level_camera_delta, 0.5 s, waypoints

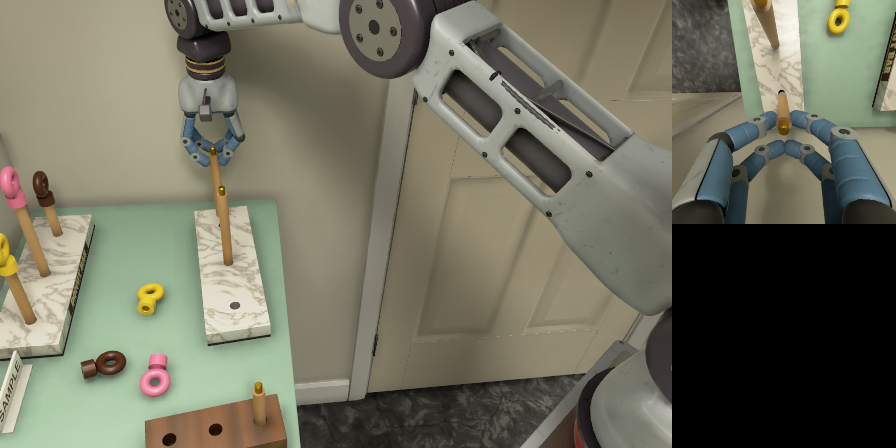R -177 577 836, 0 100 0, -99 0 -14, 11, tips 18 -13 146, 18 13 146, -18 6 143, -18 -6 143. Base. Camera 758, 4 66 75, 100 -6 0

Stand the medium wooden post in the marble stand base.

R500511500500500500489t500510496i500484494m500492496r500507496 B500500500
